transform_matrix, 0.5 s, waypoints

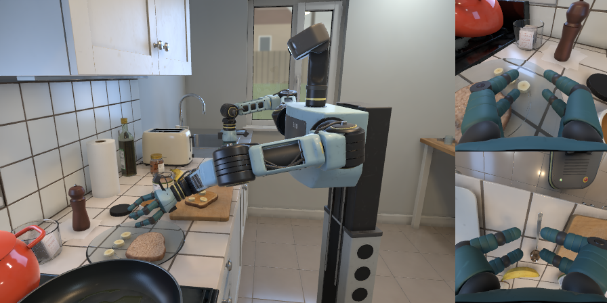R 282 -419 114, 1 0 -100, 0 100 0, 24, tips 19 -20 109, 19 20 109, -19 20 109, -19 -20 109. L 630 37 64, 89 26 -38, 29 -96 0, 37, tips 19 27 131, 19 -26 131, -19 -27 131, -19 27 131. Base. Camera 428 892 489, -10 -96 -25, -99 11 0
right matrix: -1.000 0.003 0.005 0.282 0.003 1.000 0.001 -0.419 -0.005 0.001 -1.000 0.114; gripper: 0.024; thumb: 0.019 -0.020 0.109; index: 0.019 0.020 0.109; middle: -0.019 0.020 0.109; ring: -0.019 -0.020 0.109
left matrix: 0.364 0.287 0.886 0.630 0.109 -0.958 0.265 0.037 0.925 0.000 -0.379 0.064; gripper: 0.037; thumb: 0.019 0.027 0.131; index: 0.019 -0.026 0.131; middle: -0.019 -0.027 0.131; ring: -0.019 0.027 0.131
base: 0.000 0.000 0.000

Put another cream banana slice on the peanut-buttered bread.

right matrix: -1.000 0.003 0.005 0.282 0.003 1.000 0.002 -0.419 -0.005 0.002 -1.000 0.113; middle: -0.019 0.021 0.109
left matrix: 0.378 0.384 0.842 0.662 0.157 -0.923 0.351 0.064 0.912 -0.001 -0.409 0.056
